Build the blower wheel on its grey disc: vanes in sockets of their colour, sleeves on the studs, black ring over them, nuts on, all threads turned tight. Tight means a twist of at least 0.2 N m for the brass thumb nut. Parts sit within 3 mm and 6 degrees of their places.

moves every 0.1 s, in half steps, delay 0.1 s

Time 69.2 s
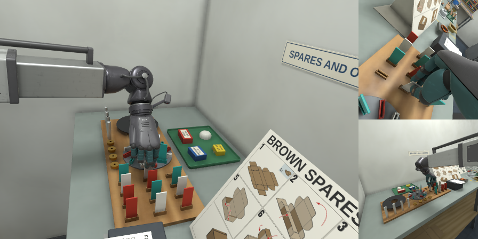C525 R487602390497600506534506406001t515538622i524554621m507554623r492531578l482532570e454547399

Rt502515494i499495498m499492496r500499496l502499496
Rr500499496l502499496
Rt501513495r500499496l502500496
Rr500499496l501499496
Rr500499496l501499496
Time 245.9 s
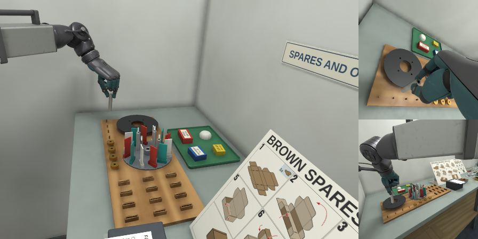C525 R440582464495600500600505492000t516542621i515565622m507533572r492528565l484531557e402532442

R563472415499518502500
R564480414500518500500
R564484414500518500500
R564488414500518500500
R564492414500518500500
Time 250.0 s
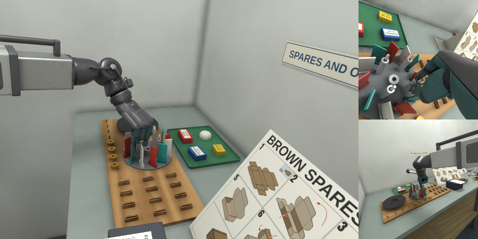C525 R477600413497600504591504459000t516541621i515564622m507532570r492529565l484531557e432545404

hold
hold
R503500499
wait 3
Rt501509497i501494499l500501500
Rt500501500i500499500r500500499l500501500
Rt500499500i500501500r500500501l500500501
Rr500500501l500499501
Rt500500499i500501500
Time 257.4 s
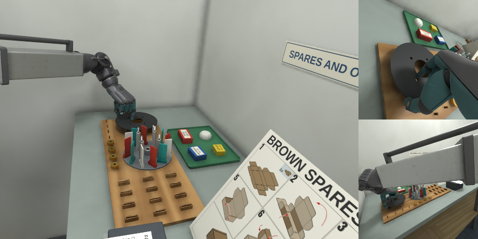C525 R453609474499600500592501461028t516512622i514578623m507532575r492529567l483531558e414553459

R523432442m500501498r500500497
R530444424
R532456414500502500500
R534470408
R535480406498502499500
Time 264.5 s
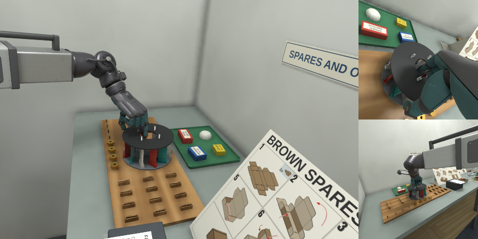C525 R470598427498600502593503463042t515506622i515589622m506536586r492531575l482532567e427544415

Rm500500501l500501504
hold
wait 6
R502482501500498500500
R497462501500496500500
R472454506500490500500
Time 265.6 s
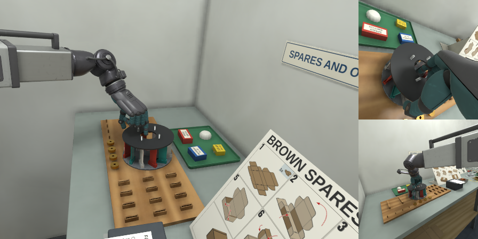C525 R470596427498600502593503464042t515506622i515589622m506536587r492532578l482532570e426543415

R444460512498482499500i500491501
R419484520498476499500t500504500i500487501
R414512522499474497500t500507500i500486501
R431548518498476499500t500510500i500495500
R454570512500478500500t500508500i500499500
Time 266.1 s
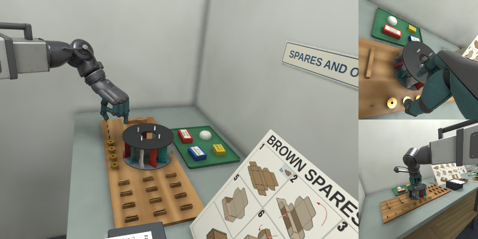C525 R455591431499600500598501479033t515509622i515577623m506536587r492532578l482532570e411538414

R476574506500480500500t500507500i500497500
R490564503500484500500t500507500i500496500
R497550501500488500500t500498499i500494499
R500536500t501506498i501488498m500499497r500499498l501499498
R503518499t500499500i500501500m500501500r500499500l501500500
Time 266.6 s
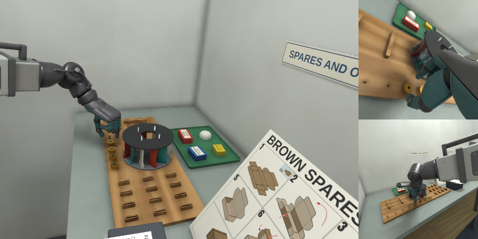C525 R448608433500600499600500496019t515519622i515570623m506536587r492532578l482532570e405552411

R503506499500498500500t500500501m500500501
R503500499t499501501i499506501m500500501r500500501
Rt500507499i500495499r500500499
Rt500503500i499500500r500501500l500500501
R502510501t500501500i500501500
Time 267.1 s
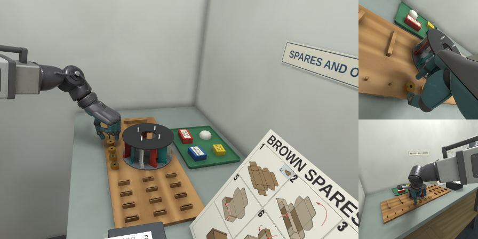C525 R448610433500600499600500497014t515523622i515569623m506536587r492531578l482532570e405554411

R502520501
R502524501
R502520501i500501500
R502512501
R503504499
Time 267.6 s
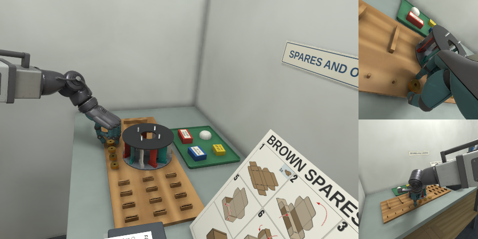C525 R448614433500600499600500497015t515523622i515571623m506536587r492532579l482532571e405557411

hold
Rt500502500i500497500
Rt500505500i500494500
Rt500505500i500494500
Rt500505500i500494499
Rt500505500i501495499
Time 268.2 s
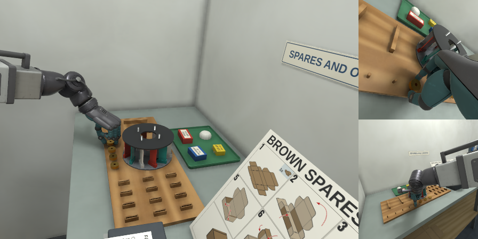C525 R448614433500600499600500497009t515527622i515567623m506536587r492532579l482532571e405558411

Rt500502499i500498500
Rt501507498i501494499m500500498r500499497l501500498
Rt501511496i501489498m500498496r500499496l501499496
Rt501510497m500498496r500499496l502499496
Rm500498496r500499496l502499496
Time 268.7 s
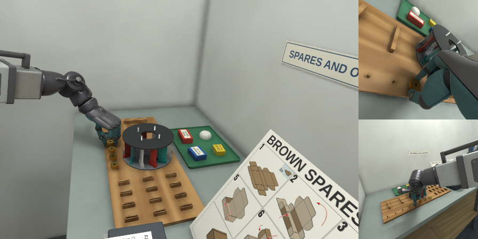C525 R448614433500600499600500497007t515529622i515565623m506536586r492531577l482532569e405558411

Rm501498496r500499496l502500496
Rm501499496r500499496l501499496
Rm500499496r500499496l501499496
R503496499m500499496r500499496l500499496
R503480499500498500500m500499496r500499496
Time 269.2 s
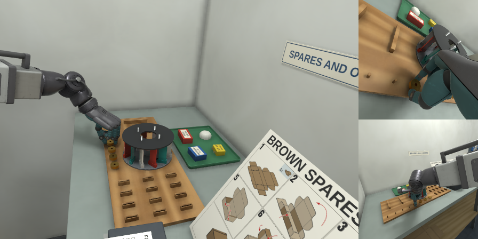C525 R448614433500600499600500497005t515529622i515565623m507533579r492530571l484530562e405558411

R503462499500492500500m500499496r500499496
R510438497500482500500m500499496r500499496l500501499
R518422492500474500500
R536418486500468500500m500500497r500500497l500501499
R552426482502464501500
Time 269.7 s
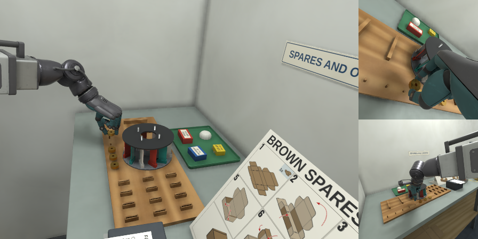C525 R449605433500600499600500506004t515529622i515565623m507532573r492528567l483530558e406548408

R570444476502462501500
R580462471500462500500m500501498r500501497
R585480469500462500500
R590490469500462500500
R590498469500464500500
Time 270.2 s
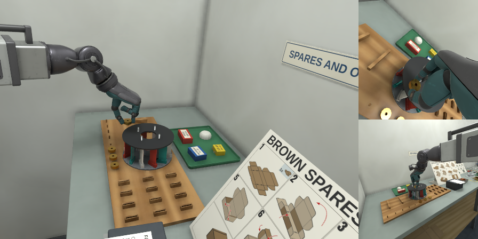C525 R466589427499600500591501541004t515529622i515565623m507532570r492529564l483531557e424537396

R587500470500466500500
R576500472501472498500
R563500476501476498500
R548502482500482500500
R535502488498490499500
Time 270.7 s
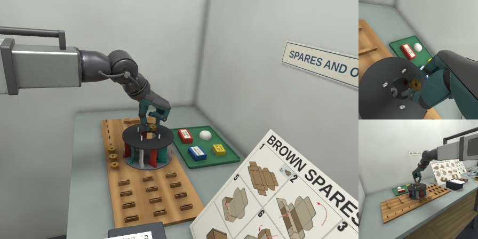C525 R486589420499600500578500563004t515529622i515565623m507533570r493529564l483531557e447537387

R517502494
R505500498501498498500
hold
R503500499500500500500
R502502501
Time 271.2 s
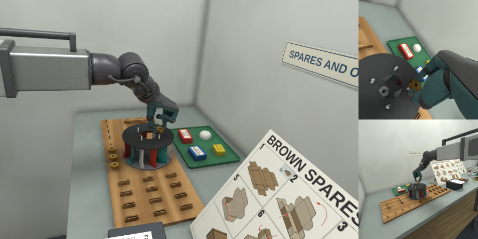C525 R491589418500600500573500569004t515529622i515565623m507533570r493529564l483531557e452537385

R500504500
R500508500501500498500
R501510498
R503512499
R503512499
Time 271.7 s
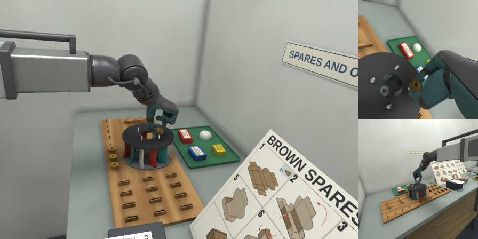C525 R491591418501600500573499569004t515529622i515565623m507533570r493529564l483531557e451539385

R502510501
R500510500
R500510500
R503508499
R503504499
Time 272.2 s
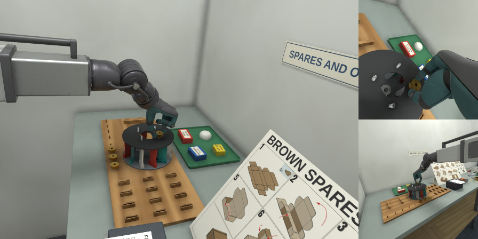C525 R491593418501600500573499569004t515529622i515565623m507533570r493529564l483531557e451541385

R502500501
hold
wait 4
R503500499499538502500
R503500499499578504500t500512496i502488497
R501500498499596502500i502487497
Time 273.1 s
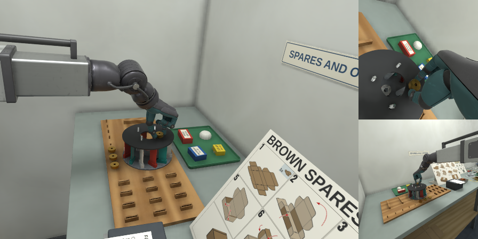C525 R491594418500600500579500561005t515529622i515564623m507533570r493529564l483531557e450541387

R501500498500598500500
R501500498500598500500
R502500501498596499500
R502500501498598499500
R501500498498598499500
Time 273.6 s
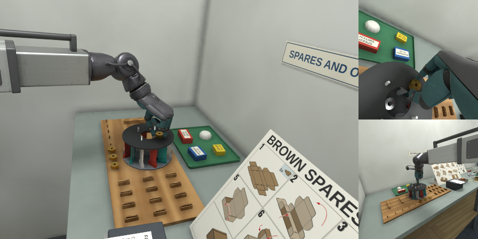C525 R491594418498600501599502488004t514529622i516565623m507533570r493529564l483531557e444541405

R501500498498598499500
R500500500497598501500t503512496
R502500501499598502500
R502500501499598502500
R500500500499598502500
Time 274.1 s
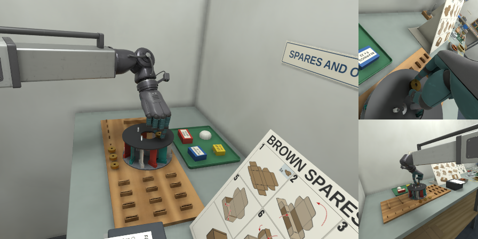C525 R491594418500600500555500417004t514529621i516564623m507533570r493529564l483531557e456541424

R502500501499584504500t502509498i501490498
R502500501499512504500t500503499i500497499r500500499
R503500499499436502500t500499500i501500500r500500501
R501500498500394500500i501500500r499500500
R500500500500386500500t499499500r500500499
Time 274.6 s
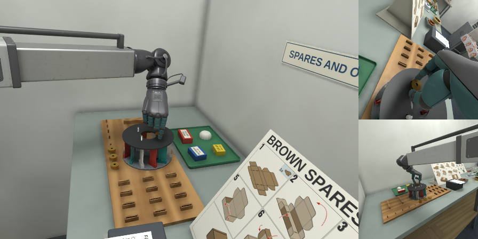C525 R491594418499600500520500402006t514529621i515566623m507533570r493529564l483531557e463541428

R500500500500384500500t499499500i499501500r500500499
R501500498500384500500t499497500i499502500
R501500498500384500500i500502500
R501502498502386501500t500498500
R501500498503386499500t501499500i500502500m500500506r499501504l500500506
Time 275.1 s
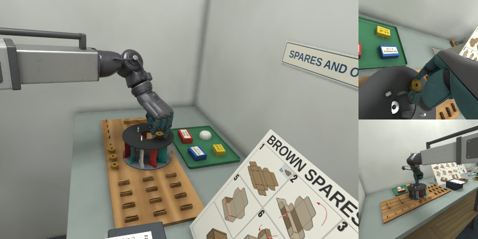C525 R491594418498600499594501466010t514525622i515568623m507533570r493529564l483531557e445541409

R501500498503386499500t501502500i499501500m499504517r499502514l499502514
R503500497503384499500t501505500i499498500
R505500498504386500500
R504498500504386501500t500504501i500497500
R502498501504384501500t500499500i500496499
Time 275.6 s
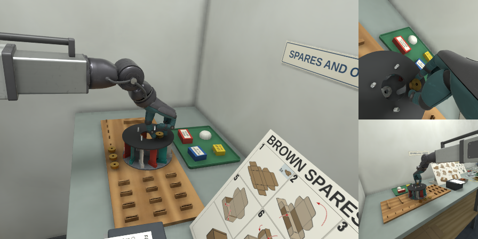C525 R491594418499600498583502555009t515528622i515568623m506536585r492531577l482532569e450541387

R502498501504384501500t500501500i500499500
R504500500504398501500t501506498i501495499m500499499r500500498l501500499
R504500500502474501500t501511496i502489498m500498496r500499496l501499496
R503500499501560503500t500514495i502486497l502499496
R498500499501604503500m501498496r500499496l502499496
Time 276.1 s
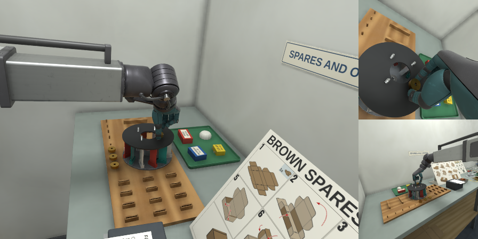C525 R492594418500600499510501599007t516529622i516565622m506536585r492531577l482532569e469541381

R500500500502614501500m501498496r500499496l501499496
R503500499501616498500t503512496m500498496r500499496l501499496
R502498501499614497500m500499496r500499496l501499496
R502498501498614499500t503512497m500499496r500499496l501500496
R502500501500616500500m500499496r500499496
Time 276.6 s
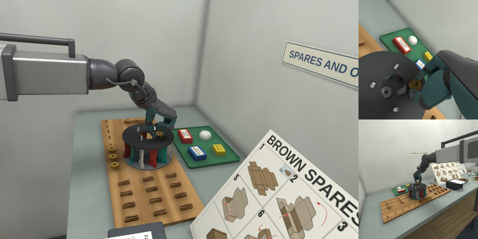C525 R491594418498600500588502547004t514530621i515565623m507533579r492529571l484530562e448541389

R503500499498616499500m500499496r500499496l500500497
R503498499496616499500m500499496r500499496l500500498
R502498501496616499500
R502500501498618499500m500500497r500500497l500501499
R503500499497616501500
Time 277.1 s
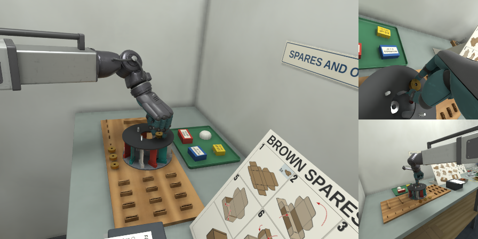C525 R491594418499600500586501448004t514530622i515565622m507532573r492528566l483531557e446541413

R502500501497616501500
R502500501499616502500t504513496m500501498r500501498
R502498501499602504500t503510497i501491498m500500499
R503498499499526504500t501503499i500497499r500500499
R503500499499442502500t500499500i501500500m500499501r500499501
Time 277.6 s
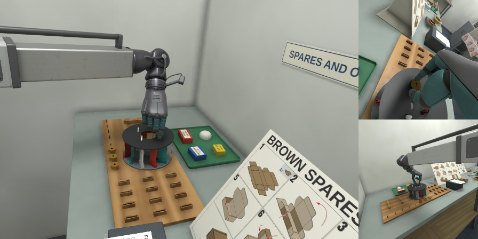C525 R491594418500600500503500400004t514530622i515565623m507533571r492528564l483531556e467541430

R501500498499396502500i501500500m500500501
R503498499499386502500t499499500i500501500
R503500499500386500500t499499500
R501500498501384498500t499497500i499502500
R501500498501384498500i500502500
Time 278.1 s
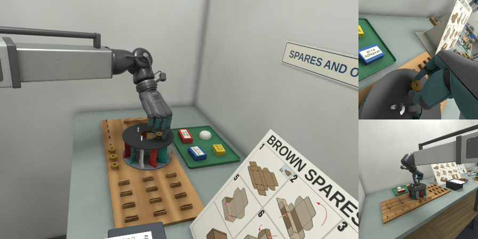C525 R491594418498600500573501431007t514527622i516567623m507532572r492528566l483531557e450541418

R500500500502386501500t500498500m500500502r500501501l500500501
R503502499502386501500t501498500i500501500m500502505r499501505l499500502
R503502499503386499500t501503500i499503500m499504515r499504512l499501514
R503500497503386499500t501506500i500499500
R503498497502386501500i500499500
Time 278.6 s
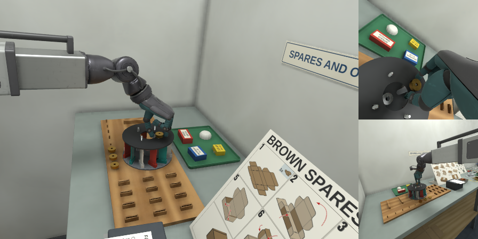C525 R491594418499600498596502527012t514525622i515570623m507534578r492529571l483531561e445541394

R504498500504384501500t500505500
R504500501504384501500t500505500i500499500
R504500501504384501500t500500499
R504498501504400501500t500499499
R506498502503476503500
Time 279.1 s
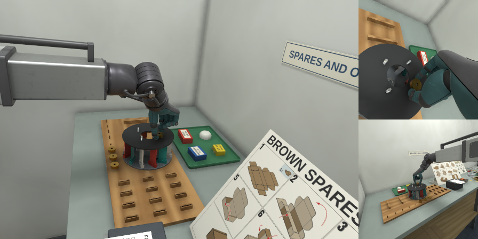C525 R491594418501600498526501597007t516530623i515568623m506536587r491532578l482532570e464541381

R504500501501558503500i499499500
R500500500501604503500t499500500
R500500500502616501500i500498500
R500500500502616501500i500498500
R502500501500616500500t500502500i501500500
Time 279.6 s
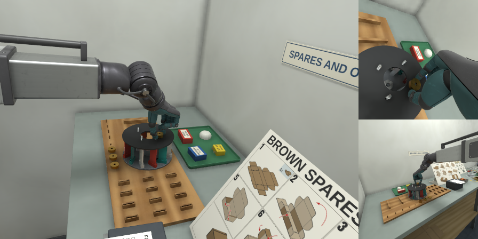C525 R491594418499600499562501578009t515528622i515568623m506536587r491532578l482532570e455541383

R502500501500616500500t501508498i501495499m500499498r500499498l500500499
R502498501499616497500t501512496i501489498m500498496r500499496l501499496
R504498501499616497500t502513496i502487498l502499496
R504498501498618499500m501498496r500499496l502499496
R504498501498618499500t503513496m501498496r500499496l501500496
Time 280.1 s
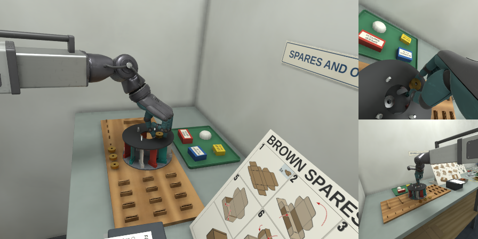C525 R491594418498600500600502498005t514530621i515566623m506535584r492531576l482532568e444541403

R504500501497616501500m500498496r500499496l501499496
R502500501497616501500m500499496r500499496l501499496
R502498501497618501500t504514496i500490498m500499496r500499496l501500496
R504498501497618501500m500499496r500499496
R504498500499608502500m500499496r500499496l500500498
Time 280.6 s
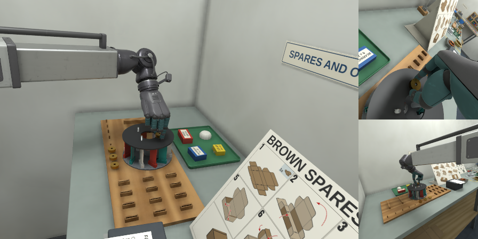C525 R491594418500600501549501413004t513530622i517565623m507532578r492530571l484530561e457542425

R503498499499570504500t505514496m500499496r500499496l500500498
R502498501499530504500
Rm500500497r500500496
R503498499
R503498499500492500500t502510497i501492499r500500498
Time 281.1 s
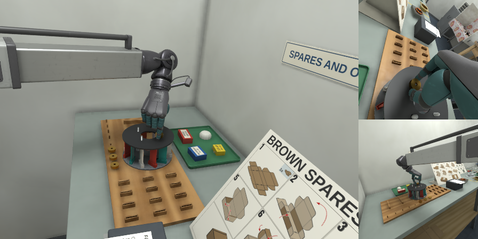C525 R491594418499600500489500401003t515530622i515565623m507531573r492528566l483531557e471542431

R503498499500454500500t501504499i501497500m500500501r500500501
R503498499500414500500t500499500i500501500
R503498499500392500500
R503500499500386500500i500501500
R501500498500386500500t500500499
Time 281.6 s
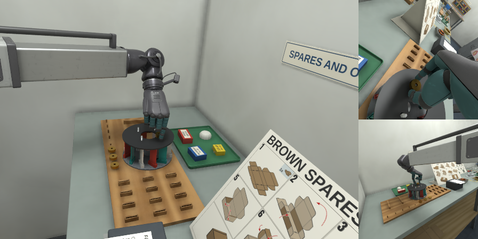C525 R491594418499600500539500408006t515528622i515567623m507532573r492528566l484531557e459541426

R501500498501386498500t500497499i500503500
R501502498503386499500t500495500i500505500m500501503r500500503l500500503
R501502498503386499500m500500506r500500505l499500508
R501500498503386499500t500498500i500502500m500502509r499502508l499500506
R501500498502386501500t500503500i500497500m499504511r499503509l499502511
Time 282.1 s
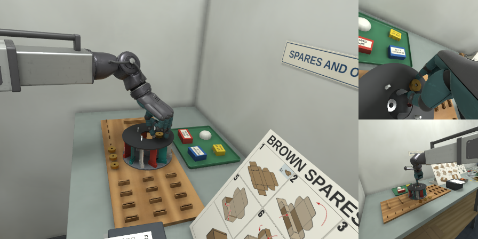C525 R491594418498600499599501487013t515524622i515571623m507532576r492528569l483530560e444541404

R503500499502386501500t500506500i500495500
R503500499504386501500i500494499
R503500499504386501500t500504500i500494499l500501502
R504498501504386501500t500504500i500501500
R501498503504386501500t500502499i500498500r500500499
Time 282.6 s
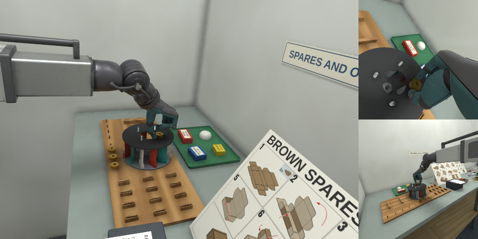C525 R491594418500600498563502578008t515529622i515567623m506536587r491531579l482532570e455541384

R502498501503398503500t500507498i501493499m500499497r500499496l501500498
R502500501503474503500t501512496i502487498m501498496l501499496
R502500501503560503500t500512496m501498496r500499496l502499496
R498500499501606503500t500514495i501487497m500498496r500499496l502499496
R500500500502614501500m500498496r500499496l501500496
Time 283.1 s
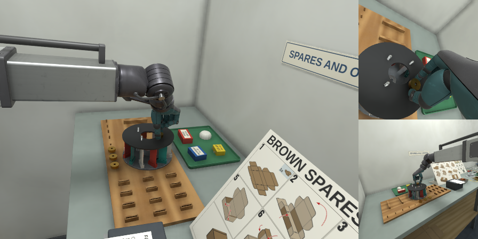C525 R491594418500600499526501597005t515530622i516565623m507534583r491531576l483531567e465541381

R502500501502616501500t503513496i502487497m500499496r500499496l501499496
R502500501500616500500m500499496r500499496l501499496
R501500503500616500500m500499496r500499496l501500496
R501500503499616497500m500499496r500499496l500500497
R502500501498616499500m500499496r500499496
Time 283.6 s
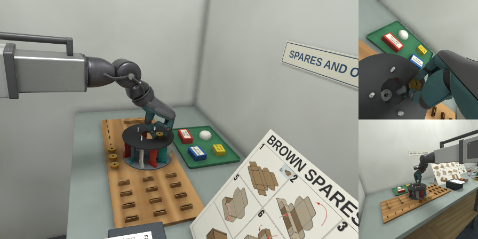C525 R491594417498600500593502538004t515530621i516565623m507533578r492529571l484530561e445541393

R502498501498618499500m500500496r500500496l500500498
R504498501498618499500
R504500501498616499500t503513496m500500497r500500496l500501499
R502500501497616501500
R502500501497618501500
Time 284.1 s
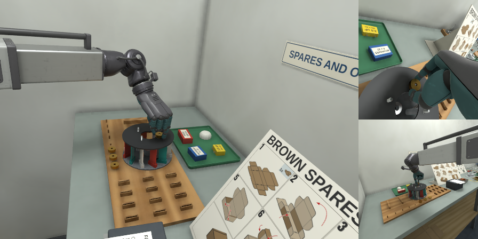C525 R491594418499600501573501432004t515530622i516565623m507532572r492529566l483531557e449541417

R504500501499618502500
R504498501499602502500t503510497i501491498
R503498499499526504500t501503499i500497499r500500499
R503500499499442502500t500499500i501500500r500500501
R501500498499396502500i501500500r500500501
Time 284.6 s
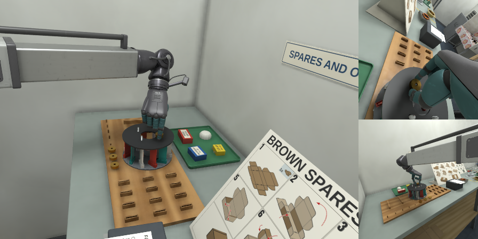C525 R491594418500600500504500400004t514530622i516566623m507532571r492528565l483531556e467542430

R500498500498386499500t500499500i500501500r500500499
R503500499500386500500t500499500i500501500r500500499
R503500499500386500500t500498500i500503500
R503500499501386498500i500502500
R500500500503386499500i500501500
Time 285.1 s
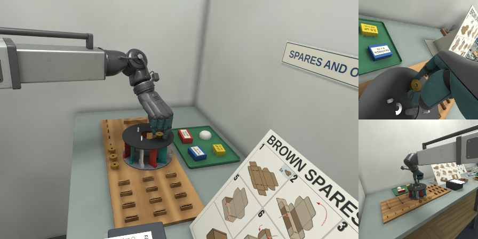C525 R491594418498600499585501448008t515527622i516568623m507532571r492528565l483531556e447541414

R501502498503386499500t499498500i499500500m500502505r500500503l500499504
R503500499503386499500t500502500i499503500m499505516r499503513l499501514
R503500499502386501500t500505500i499499500
R503500499504386501500
R504500500504386501500t500505500i500498500m500501503r500501502
